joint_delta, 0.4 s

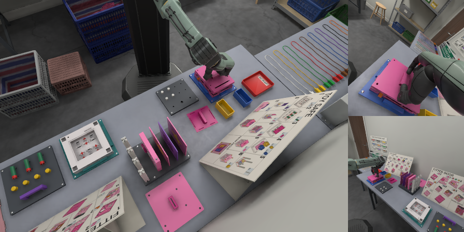R joints -25 15 70 37 -89 -94, 438 301 60, -2 0 -100, -46 89 1, 23, tips 22 27 129, 22 84 131, 8 54 76, -13 52 67. Torso joints 819. Base. Camera 988 53 770, -45 5 -89, 9 100 1

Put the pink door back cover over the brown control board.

R501507482500502498485t501507497i501492496m500499501r500499501 B500500500
